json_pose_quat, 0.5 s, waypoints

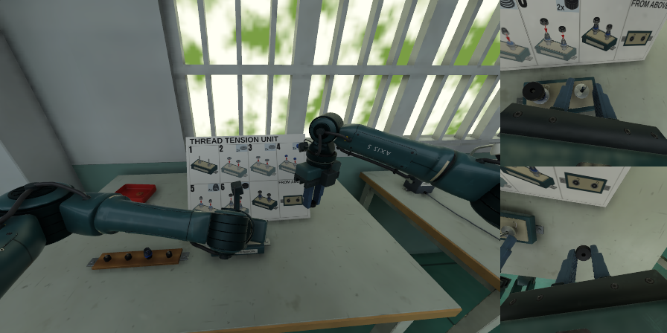R 509 -180 138, 0 0 -100, 44 -90 0, 24. L 480 -5 80, 71 -18 -68, -25 -97 -1, 34. Base. Camera 121 -1 451, 89 -1 -46, -1 -100 0
{"right": {"position": [0.509, -0.180, 0.138], "rotation": [0.002, 0.975, 0.224, -0.003], "gripper": 0.024}, "left": {"position": [0.480, -0.005, 0.080], "rotation": [0.047, 0.909, -0.116, 0.397], "gripper": 0.034}, "base": [0.000, 0.000, 0.000]}

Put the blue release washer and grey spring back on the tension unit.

{"right": {"rotation": [0.002, 0.974, 0.225, -0.002], "gripper": 0.015}, "left": {"position": [0.471, 0.054, 0.127], "rotation": [0.051, 0.909, -0.114, 0.397]}, "base": [-0.001, 0.000, 0.000]}
